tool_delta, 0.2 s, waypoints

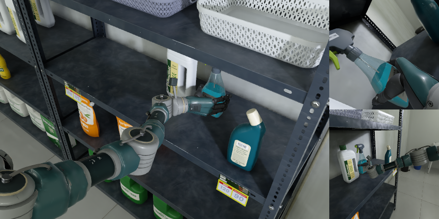R 190 720 911, 58 12 81, 81 0 -58, 96, tips 15 -11 123, 21 104 124, 4 95 125, -12 99 121, -28 101 104. Camera 806, 0 66 75, 100 0 0

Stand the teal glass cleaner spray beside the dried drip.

R500501500500500500481t500527504i499488503m500491500r500495501l500503498
